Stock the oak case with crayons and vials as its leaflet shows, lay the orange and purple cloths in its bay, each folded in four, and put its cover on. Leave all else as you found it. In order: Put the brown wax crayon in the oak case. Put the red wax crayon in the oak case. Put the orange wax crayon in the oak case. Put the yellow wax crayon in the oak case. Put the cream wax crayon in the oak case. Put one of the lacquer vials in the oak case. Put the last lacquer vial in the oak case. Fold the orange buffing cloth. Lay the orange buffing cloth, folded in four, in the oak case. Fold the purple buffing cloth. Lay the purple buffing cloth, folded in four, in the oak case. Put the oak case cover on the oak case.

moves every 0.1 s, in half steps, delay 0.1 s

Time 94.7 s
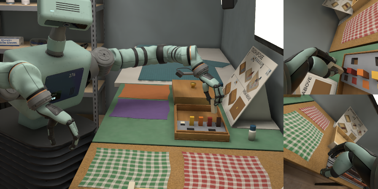C518 R451608463500600500595500468044t513511604i520567605m505568605e354559467 L570613568518598495434516573012t513472605i520447606m505448605e525584658

L439498506499536494500
L439498506499536494500
L441500505497536493500
L441500505497536493500e477472526
L445502505497536493500
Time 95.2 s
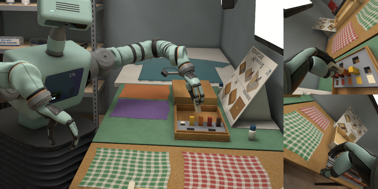C518 R451608463500600500595500468044t513511604i520567605m505568605e354559467 L554613569523596487464521591012t513472605i520447606m505448605e518578668

L451508504499536492500t500491497m500505498
L461518504497536493500
L472530505496536495500
L484534506495532497500
L495530504495524497500
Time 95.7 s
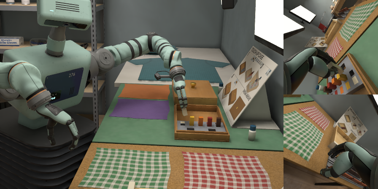C518 R451608463500600500595500468044t513511604i520567605m505568605e354560467 L542618569524594476498525597012t512472604i520448606m505448605e513573672

L498522503497516498500
hold
hold
hold
L498504503498500503500
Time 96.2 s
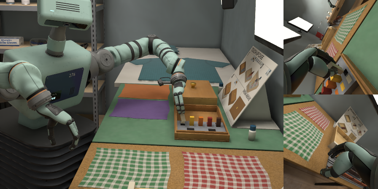C518 R451608463500600500595500468044t513511604i520567605m505568605e354560467 L541623570522593471511527596012t512472604i520448606m505448605e514576673

L499510504497502505500
L499510504498502503500
L498506503
L498502503
L497500505
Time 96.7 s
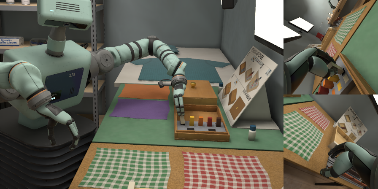C518 R451608463500600500595500468044t513511604i520567605m505568605e354560467 L541625570519593469511529595012t512472604i520448606m505448605e514578673

L494500505
L494498505502500501500
L499498502510500507500
L506498495518500515500
L510498490522500521500
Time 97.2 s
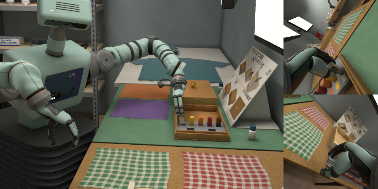C518 R451608463500600500595500468044t513511604i520567605m505568605e354560467 L541626571515595474510524596012t512472604i520448606m505448605e515580671

L510500490524500522500
L510500490524500522500
L508498489522500518500
L506500492516500511500
L503502495508500506500
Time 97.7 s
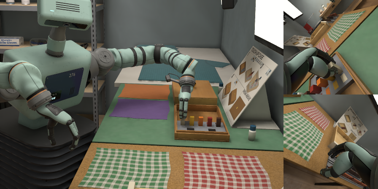C518 R451608463500600500595500468044t513511604i520567605m505568605e354560467 L543627568497600495507505600012t512472604i520448606m505448605e523586661

L500504500
L498508503497500498500i499506498
L497510505496500495500
L496508502496500495500
L497508500
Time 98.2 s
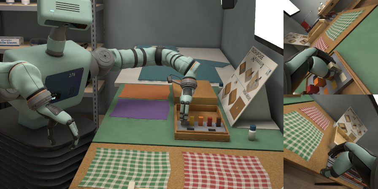C518 R451608463500600500595500468044t513511604i520567605m505568605e354560467 L543630568497600496507504600012t512472604i520448605m505448605e523587661

L499506502
L499502502
hold
hold
Lt501495499i500502499m500502499
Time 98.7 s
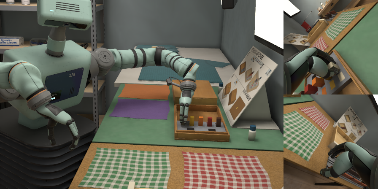C518 R451608463500600500595500468044t513511604i520567605m505568605e354560467 L543631568497600495507505600012t512472604i520448605m505448605e523588661

Lt500499500i500501500m500501500
Lt500501500i500499500m500499500
Lt500502500i500498500m500498500
Lt500502500i500498500m500497500
Lt500503500i500497500m500497500
Lt500508500i500492500m500492500
Lt501510500i500491500m500492500
hold
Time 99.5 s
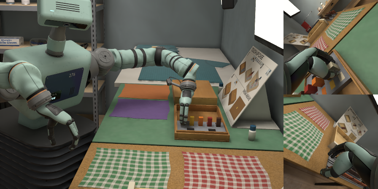C518 R451608463500600500595500468044t513511604i520567605m505568605e354560467 L543631568497600495507505600022t512477605i520444605m505443605e523588661

Lm500497500
Lt500501500
hold
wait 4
L499480502
L499454504
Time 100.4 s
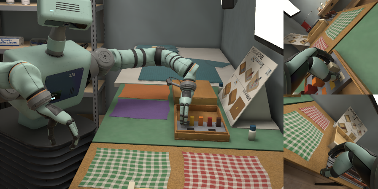C518 R451608463500600500595500468044t513511604i520567605m505568605e354560467 L543631568497600495507505600036t513485605i520437605m505437605e523587662

L505440518500492500500
L516442540500478500500
L522456562500468500500
L524478578502464501500
L523490585502464501500
